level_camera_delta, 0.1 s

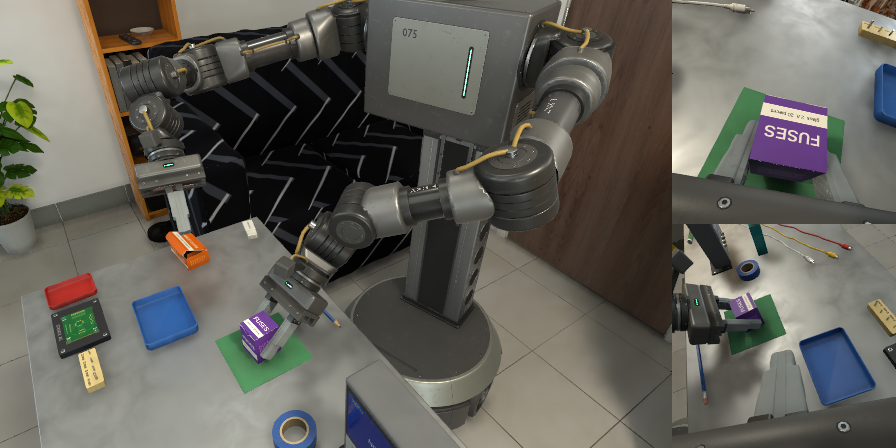R -263 461 644, 30 65 -70, -92 0 -39, 0. L -126 598 509, -58 65 -49, -65 0 76, 46. Base. Camera 624, 0 58 82, 100 0 0

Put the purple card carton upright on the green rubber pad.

R500500500500500500500 L500503500500500500497 B500500500
